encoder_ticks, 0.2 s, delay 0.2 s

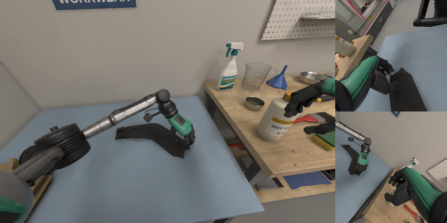R joints 67 96 -40 137 98 -51 12, 411 -214 1112, 21 15 -97, 79 55 26, 30, tips 15 24 124, 21 69 125, 4 69 125, -13 70 122, -28 72 109. L joints 63 30 -60 79 96 -83 -73, 486 63 852, -1 -1 -100, 37 93 -1, 31, tips 15 -24 124, 21 -70 125, 4 -69 125, -12 -70 122, -27 -72 109. Torso joints 253. Base. Head 14 33. Camera 137 21 1317, 75 20 -63, 24 -97 -3
2814,3136,1591,3602,3161,1472,2181,30,15,24,124,21,69,125,4,69,125,-13,70,122,-28,72,109,2764,2394,1360,2947,3138,1107,1217,31,15,-24,124,21,-70,125,4,-69,125,-12,-70,122,-27,-72,109,253,0,0,2048,2207,2422

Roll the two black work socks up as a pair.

2814,3136,1591,3602,3161,1472,2181,30,15,24,124,21,69,125,4,70,125,-13,70,122,-27,73,109,2761,2391,1356,2940,3132,1110,1214,31,15,-24,124,21,-69,125,4,-69,125,-12,-70,122,-27,-72,109,253,0,0,2048,2207,2422
